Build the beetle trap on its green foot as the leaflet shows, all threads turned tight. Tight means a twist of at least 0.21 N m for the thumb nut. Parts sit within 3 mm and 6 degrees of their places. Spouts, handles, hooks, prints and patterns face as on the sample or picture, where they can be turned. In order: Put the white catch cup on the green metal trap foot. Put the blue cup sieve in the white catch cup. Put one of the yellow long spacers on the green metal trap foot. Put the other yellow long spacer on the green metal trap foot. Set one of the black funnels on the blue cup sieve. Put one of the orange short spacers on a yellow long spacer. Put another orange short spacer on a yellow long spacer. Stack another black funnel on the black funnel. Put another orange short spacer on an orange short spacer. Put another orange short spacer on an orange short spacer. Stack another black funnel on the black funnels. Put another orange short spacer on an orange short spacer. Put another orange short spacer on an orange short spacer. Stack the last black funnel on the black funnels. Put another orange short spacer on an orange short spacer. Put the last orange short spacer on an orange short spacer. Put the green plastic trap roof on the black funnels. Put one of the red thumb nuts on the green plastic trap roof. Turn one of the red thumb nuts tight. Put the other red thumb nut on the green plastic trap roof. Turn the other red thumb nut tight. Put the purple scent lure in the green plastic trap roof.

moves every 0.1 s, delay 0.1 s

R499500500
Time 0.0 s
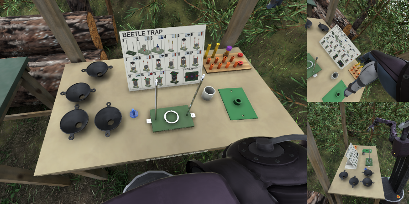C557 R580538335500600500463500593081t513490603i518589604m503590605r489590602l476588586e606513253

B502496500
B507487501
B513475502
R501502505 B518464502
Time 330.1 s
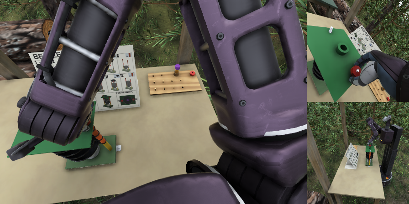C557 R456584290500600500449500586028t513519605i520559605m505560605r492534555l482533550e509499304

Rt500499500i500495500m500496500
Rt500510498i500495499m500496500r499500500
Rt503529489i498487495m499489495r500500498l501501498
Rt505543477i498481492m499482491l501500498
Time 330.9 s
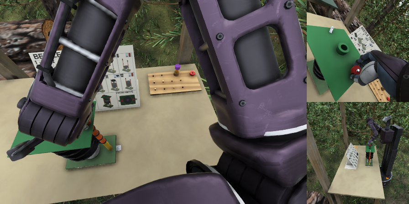C557 R455584290500600500449500586021t513522604i519556605m501556604r492534552l483533547e509499304

Rt505539479i498480492m504481491r500500498l500500498
Rt505537481i499481493m506484493r500500498
R500500501500502500500t503535483i498482493m505485493r500500498l500500498
R499500500500515500500t501530488i498485495m501487495r500500498l500501498e490504498
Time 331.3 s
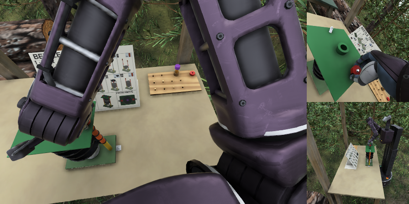C557 R456584290500600500450500586021t514522604i521556605m504556604r492534550l482533545e509499304

R498500500500530500500t500530487r500501498e480516502
R499500500500540500500
R500500500500541500500t505529488i496487495r500501499l500501499e474500481
R501500500500529500500t509528490i496488496
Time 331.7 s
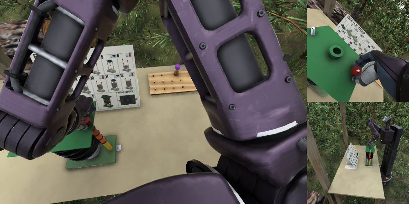C557 R455584290500600500494500600021t505523603i522554605m504558605r492534548l482534543e501502301

Rt513526490i496489496r500501499
R503500501500503500500t515526491l500501500
Rt516526491
R502500500t516527490r499501499
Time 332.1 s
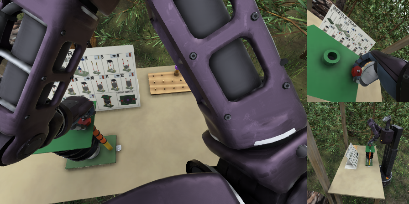C557 R455584290499600500505500600021t505522603i522554605m504558605r492535547l482535543e499501299

R502500500500506499500e497496494
R502500500499517499500t516528489m500485494e492494486
R502500500500521500500
R502500500500514500500t516529488i496487495e494496491
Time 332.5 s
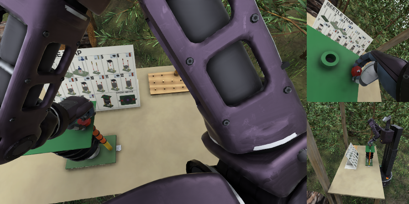C557 R455584290500600500522500598021t507522604i522554605m504559605r491536547l482535543e496500295

Rt517529488m500484493
Rt517530487i495486495m500483493
hold
R502500500500502500500t516532486
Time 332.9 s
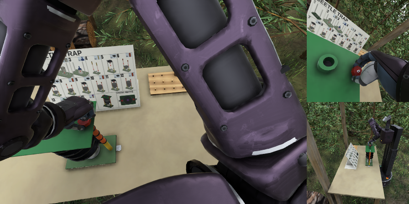C557 R455584290500600500526500597022t509522604i521554605m504558605r491536547l482535543e495499294

R502500499500509500500e497499495
R502500499500516500500t516533485e494498490
R502500499500514500500
R502500499500508500500
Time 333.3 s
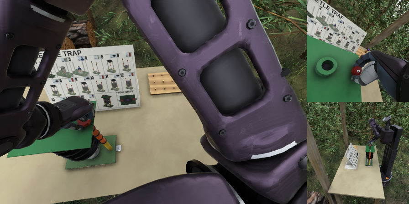C557 R455583290500600500539500592022t511522604i521555605m504559605r491536547l482535543e494499292

hold
R503500499
hold
Rt510519494i498491497m501490496
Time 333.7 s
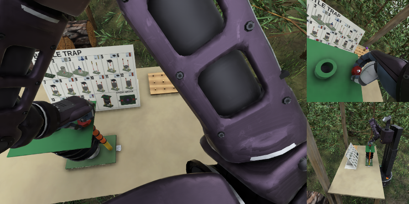C557 R455583290500600500540500591023t511522604i521555605m504559605r491536547l482535543e494499292

Rt501502500i500499500m500499500
Rt500498500i500502500m500502500
Rt500496500i499504500m499504500
Rt501490500i500509500m500509500r500500501l500500501
Rt502483499i500517499m500514500r500499503l500498502
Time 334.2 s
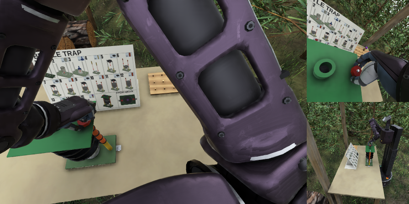C557 R456583290500600500541500591032t511517604i521560605m504563605r491536547l482535543e493499292

Rt502487500i499515500m501509500l501498505
R499500500t501493500i498508500r500498505l500499503
Rt500499500r500500503l500500502
Rt500501500r500500503l500500501
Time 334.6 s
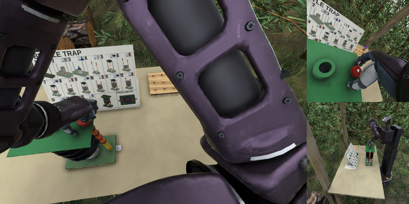C557 R456584290500600500541500591055t512505604i520573605m505572605r491534552l481534547e493499292

Rr500500503l501500501
Rr500500502l501500501
Rr500500502l500500501
Rr500500501l500500501
R500496499l500500501
R500489499e505490494
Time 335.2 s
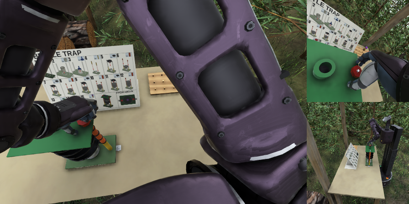C557 R456583290500600500541500591054t512506604i520573605m505572605r491534555l482533549e493499292

R503482502l501500501e510485493
R508478508500499500500e518483496
R517481518499497499500e527485507
R530489532499495497500e537492521
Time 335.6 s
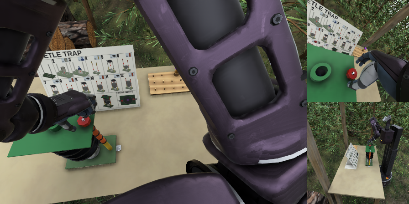C557 R458577292500600500541500591054t512506604i520573605m505572605r491534555l482533549e500493291

R540497544499494497500e543492522
R546500550499494496500e546488512
R547499550500493496500e548489511
R547499548500493496500e551497516
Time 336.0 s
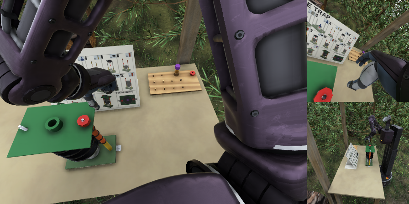C557 R473575309505600498533500594054t512506604i520573605m505572605r491534555l482533550e518489297

R547500550499493496500e555504519
R546500551499493496500e555508516
R546502550500493496500e553511514
R545506549500493496500e549515513
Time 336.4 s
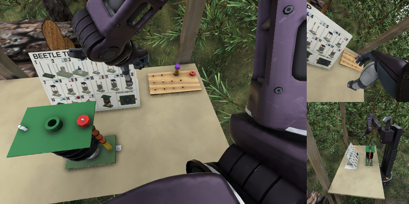C557 R492575329510599497523501597054t512506604i520573605m505572605r491534555l482533550e540492304

R545514548500493496500e549525517
R543523547501493496500e549538522
R540532544501493496500e547549523
R537539542501493496500e543555521
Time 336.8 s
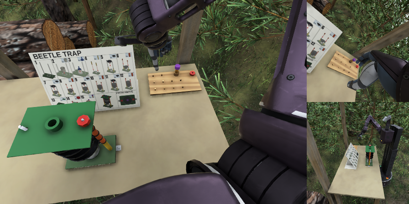C557 R510582348515599498513500599054t512506604i520573605m505572605r491534555l482533550e559505312

R535544539501493496500e539560517
R535545538501493496500e536561511
R535546538501493496500e531562506
R536546538501493496500e526557501
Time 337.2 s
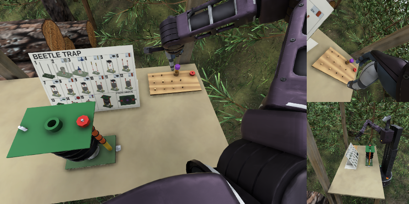C557 R525599364520598499503501600054t512506604i520573605m505572605r491534555l482533550e573529317

R535545538502493497500e519553499
R535545538502493497500e511544499
R535545538501494496500e502534502
R534545538501493496500e492528505
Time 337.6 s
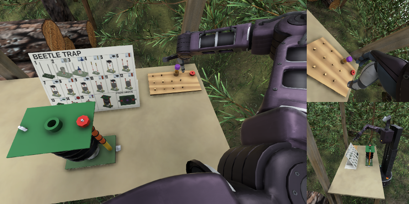C557 R539618379525597501494500600054t512506604i520573605m505572605r491534555l482533550e578546317

R533544537501493497500e486524507
R531541534501494497500e483527507
R525534529502495497500e483529505
R517525521502496498500
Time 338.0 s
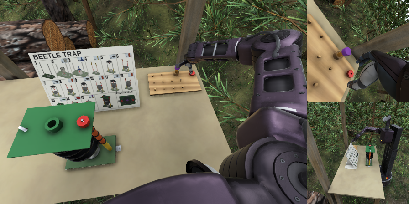C557 R553635393530595503485501599054t512506604i520573605m505572605r491534555l482533550e572557320

R509513512
R503505505
hold
hold
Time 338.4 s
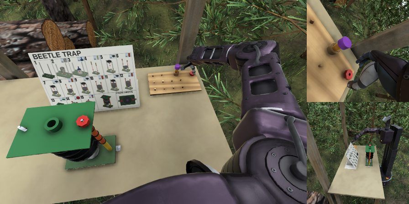C557 R557640398531595505482500598054t512506604i520573605m505572605r491534555l482533550e569561321

hold
hold
R500503499t500505500i500495500m500495500
R502509499t500506500
R504515500500499500500i500495500m500495500
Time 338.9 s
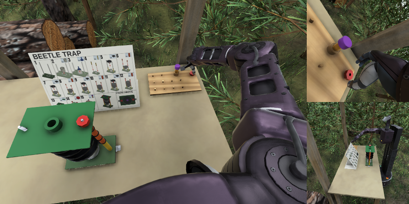C557 R557642398530595506482500598048t512509604i520569605m505569605r491534555l482533550e568562321

R506519500t500505500i500495500m500495500
R505517500t500504500i500495500m500495500
R503513500500500500500t500504500i500495500m500495500
R502506499t500504500i500495500m500495500
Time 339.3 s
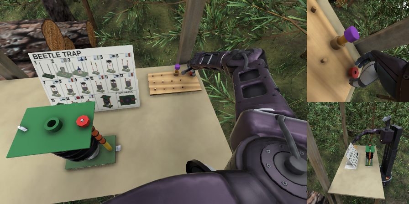C557 R560649399530595506481500598037t512514604i520564605m505563605r491534555l482533550e565567321

Rt500504500i500495500m500495500
R500499499t500504500i500495500m500495500
Rt500504500i500495500m500495500
Rt500504500i500495500m501495500
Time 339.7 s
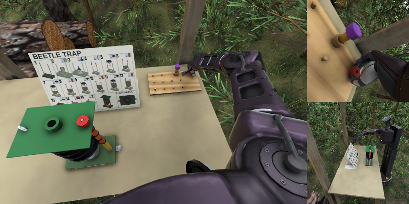C557 R560650399530595506481500598028t513518604i520558605m505558605r491534555l482533550e565568321

Rt500499500i500495500m501497500
Rt501506499i500497499m500498499
R500498499t502519495i499493498m499493497r500500498l500500499
R500492499t503530490i498489496m499489495l500500498
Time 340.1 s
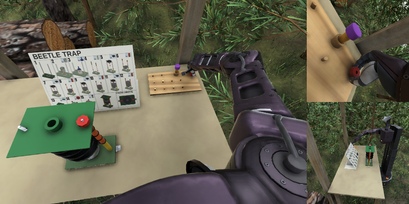C557 R560650399530595506481500598025t513518604i520556605m505556605r491534555l482533549e565568321

R499483498t503530489i498487495m500488494r500500497
R494471494500498500500i498484494m500486494l501500498
R487462488500495500500r500500498l501500498
R473462477500488500500i498484495r500500498e528469491
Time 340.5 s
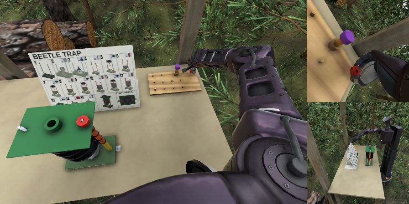C558 R558640397530595507479500598022t513521604i520556605m505555605r491534552l482533547e571561319

R461467466500482500500r500500498l500500498
R453472459499479500500
R451473458499478500500r500500498l500500498
R449473458500477500500
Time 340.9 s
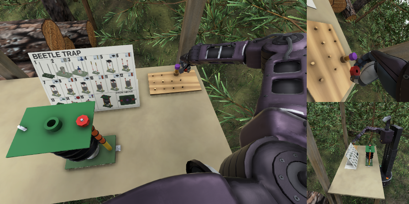C557 R541627383528595514454500589022t513521604i520556605m505555605r492534550l482533545e581552315

R450473458500477500500e508486496
R450473458499476500500r500501498l500501499e502485498
R450473458499476500500e499484500
R449473458499476500500
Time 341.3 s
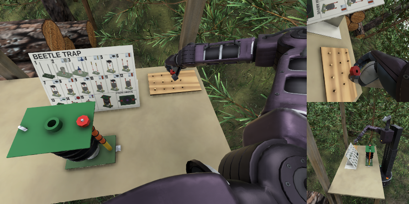C557 R521617368522595523428500570022t513521604i520556605m505555605r492535548l482534543e583547314

R449473458499477500500
R450473459499478500500
R450473458499477500500
R451473459500477500500e480480510
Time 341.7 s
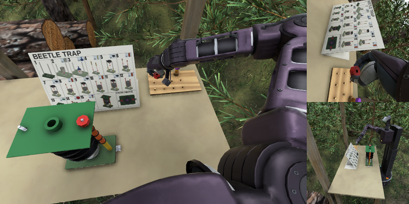C557 R501606352514595528410500544022t513521604i520556605m505555605r492535548l482534543e578541317

R451473459500478500500
R451473459499478500500
R451473459499478500500
R451473460500477501500e464477509
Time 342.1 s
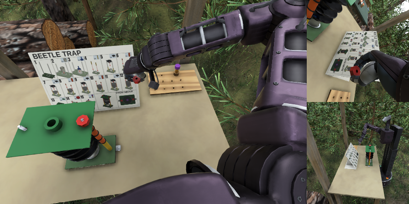C557 R481595336505595531401501514022t513521604i520556605m505555605r492535548l482534543e566532322

R451473460500477501500e461473506
R451473460499477500500t504528490m499487495r500501499l500501499e458474504
R451473460499478500500e456476501
R451473460500478500500
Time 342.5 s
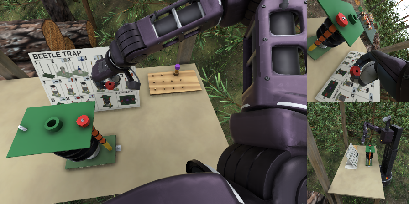C557 R462584320495595530401500483022t513521604i520556605m505555605r492536547l482535543e549522323

R452473460500477500500
R452474460500477500500
R450475459500477501500
R449482459500476501500
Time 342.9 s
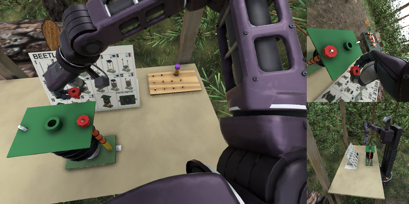C557 R442574305486595528412501453022t513521604i520556605m505555605r492536547l482535542e530517322

R449490458500476501500
R451501461500477500500e446518492
R456508465500479500500e450522490
R468510474500484501500e463521492
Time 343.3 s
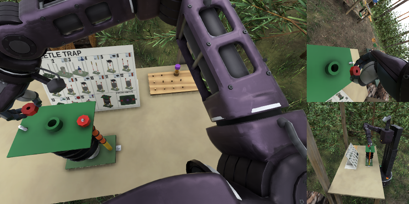C557 R423573289479595522431501428022t513521604i520556605m505555605r492536547l482535542e509524319

R481508483500490501500e477517495
R492504492500495501500e489507497
hold
R500500499
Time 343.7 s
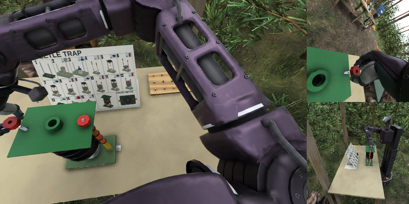C557 R417575285476595519438500421022t513521604i520556605m505555605r492536547l482535542e503528317

hold
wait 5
R500501500499500498500
R499503500497500497500
R498505501496500496500
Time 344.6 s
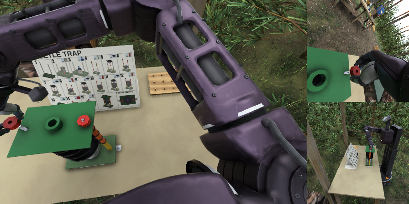C557 R417575285477596518438500421022t513521604i520556605m505555605r492536547l482535542e502529318

R498505500496500496500
R499505500
R500504499
R500505499
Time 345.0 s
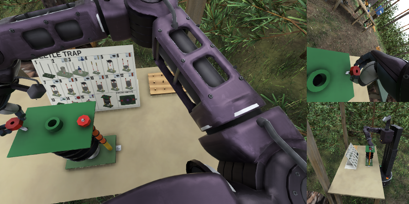C557 R417577285481597514438499421022t513521604i520556605m505555605r492536547l482535542e501531318

R500505499
hold
R500501499
R500500499
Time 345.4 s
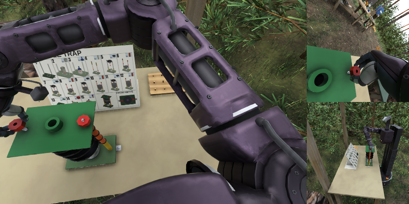C557 R417579285481597514438499421022t513521604i520556605m505555605r492536547l482535542e501532318

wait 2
R500503499t502528489i498483494
R500507499
R500509499
R500508499500501500500
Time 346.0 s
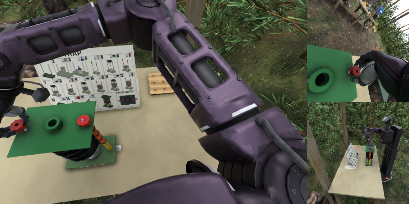C557 R417581285481597514438499421022t512521604i521556605m505555605r492536547l482535542e501533318

R500505499500509500500
R500502499500519500500
R499502499500527500500t506528489e502475494
R499502499500530500500e498484494
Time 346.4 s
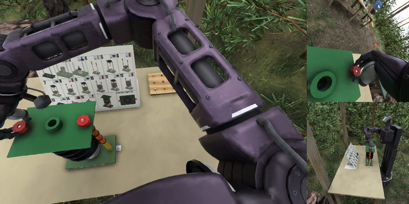C557 R417582285483597517426499433022t510521604i521556605m505555605r492536547l482535542e501528317

R499502500500531499500e496497497
R499502500500532499500e493509499
R499502500500530500500e491517500
R499502500500526501500e490519499
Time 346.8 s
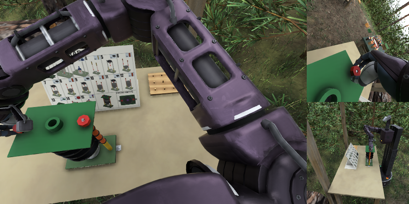C557 R417582286492597522405499469022t511521604i521556605m505555605r492536547l482535542e499529316

R499501500500517500500
hold
Rt507528489i496483494
hold
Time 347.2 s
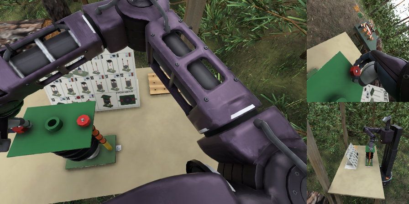C557 R417582286496597523401499488022t511521604i521556605m505555605r492536547l482535542e497532316

hold
Rt503515496i499491498m500494498
Rt499500500i501500500m501500500
Rt499498500i501502500m500502500
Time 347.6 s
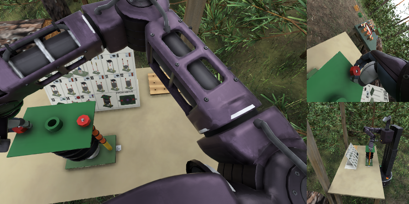C557 R417582286496597523401499488023t513520604i520557605m504555605r492536547l482535542e497532316

Rt499496500i501504500m500504500
Rt499492500i500509500m500510500r500500501l500500501
Rt500493500m500510500r500497503l500498504
R500500499t500496500i499505500m501507500r500498505l500499503
